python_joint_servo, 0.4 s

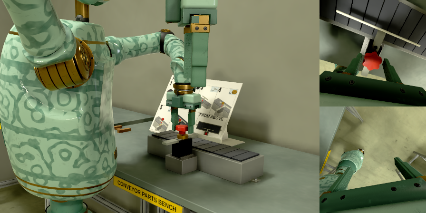R joints 22 130 -11 102 164 -109 37, 322 -498 390, 0 0 -100, 0 -100 0, 110. L joints 110 42 -112 128 -116 88 -71, 362 156 146, 1 0 -100, 77 -64 1, 55. Torso joints 355. Base. Camera 260 -1065 442, 2 98 -18, 100 -2 2
right.servo_j([0.381, 2.267, -0.194, 1.775, 2.863, -1.903, 0.646])
right.gripper.move(0.110)
left.servo_j([1.917, 0.729, -1.949, 2.238, -2.017, 1.531, -1.239])
left.gripper.move(0.055)
torso.move(0.355)
base.move(0.000, 0.000, 0.000)

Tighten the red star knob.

left.servo_j([1.808, 0.754, -1.830, 2.239, -2.103, 1.647, -0.319])
